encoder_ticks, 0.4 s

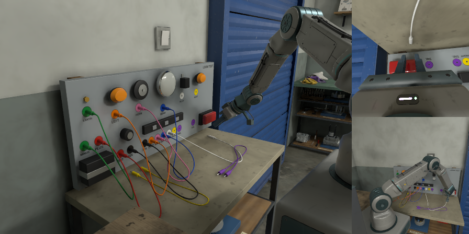R joints 39 59 6 85 -92 -24 56, 695 -313 80, 70 8 -71, -11 99 1, 23. Torso joints 567. Base. Camera 8 620 453, 69 -67 -29, -69 -72 0
2489,2724,2117,3013,1003,1772,2689,23,567,0,0,2048

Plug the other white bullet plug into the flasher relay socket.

2479,2803,2147,2969,1155,1827,2558,23,567,0,0,2048
